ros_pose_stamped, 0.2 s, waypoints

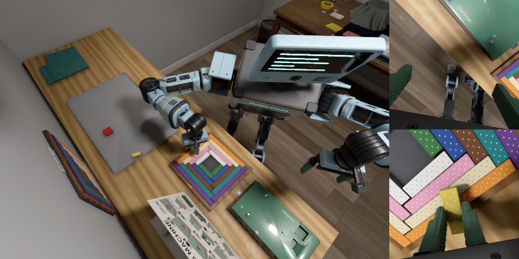R 384 -289 67, 0 0 -100, 53 -85 -1, 21. L 478 182 295, 0 0 -100, 0 -100 0, 110. Base. Camera 825 -191 948, -52 -12 -85, -26 96 3
right_pose: {position: {x: 0.3839, y: -0.2888, z: 0.0668}, orientation: {x: -0.961, y: -0.276, z: 0.002, w: 0.003}}
right_gripper: {position: 0.0207}
left_pose: {position: {x: 0.4785, y: 0.1824, z: 0.2951}, orientation: {x: -1.000, y: 0.000, z: 0.000, w: 0.000}}
left_gripper: {position: 0.1100}
base: {forward: 0.0000, left: 0.0000, turn_left: 0.000}

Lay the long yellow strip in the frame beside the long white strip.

right_pose: {position: {x: 0.3953, y: -0.2546, z: 0.0668}, orientation: {x: -0.935, y: -0.354, z: 0.001, w: 0.007}}
right_gripper: {position: 0.0128}
left_pose: {position: {x: 0.4784, y: 0.1824, z: 0.2950}, orientation: {x: -1.000, y: 0.000, z: 0.000, w: 0.000}}
base: {forward: 0.0001, left: -0.0003, turn_left: 0.000}
